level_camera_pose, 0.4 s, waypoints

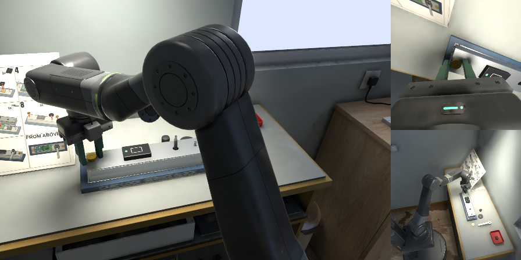R -223 502 573, 0 100 0, 73 0 69, 33. Base. Camera 587, 4 58 82, 100 -7 0
R444625393500600500573500569033 B500500500

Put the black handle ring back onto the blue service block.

R444625393500600500486500599033
